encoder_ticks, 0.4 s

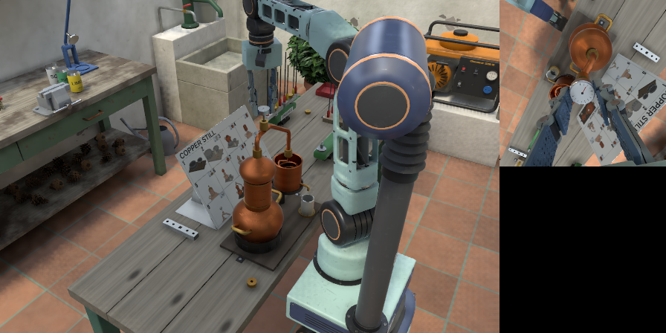R joints 33 1 6 88 -2 90 17, 376 -183 1241, -1 -2 -100, 70 72 -3, 34. Torso joints 351. Base. Camera -194 738 1787, 46 -68 -57, -84 -55 -2
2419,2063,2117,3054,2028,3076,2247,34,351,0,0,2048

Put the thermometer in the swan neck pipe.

2418,2060,2116,3077,2028,3056,2248,24,351,0,0,2048
